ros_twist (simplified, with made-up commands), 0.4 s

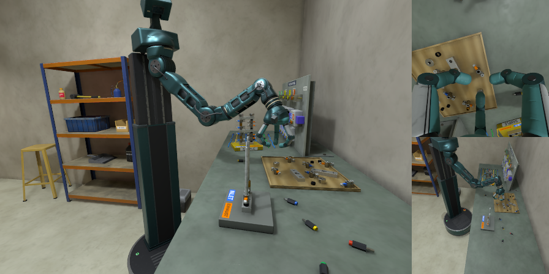R 564 258 136, -1 -1 -100, -100 -5 1, 37, tips 0 -27 136, 23 13 137, -23 13 137. Base. Camera 1047 -380 342, -82 53 -20, 55 84 -3

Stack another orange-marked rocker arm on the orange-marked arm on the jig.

twist: {linear: {x: -0.027, y: 0.072, z: -0.202}, angular: {x: 0.00, y: 0.00, z: 0.20}}
gripper: {position: 0.037}
thumb: {thumb_x: 0.000, thumb_y: 0.000, thumb_z: 0.000}
index: {index_x: 0.000, index_y: 0.000, index_z: 0.000}
middle: {middle_x: 0.000, middle_y: 0.000, middle_z: 0.000}
cmd_vel: {linear: {x: 0.000, y: 0.000}, angular: {z: 0.000}}
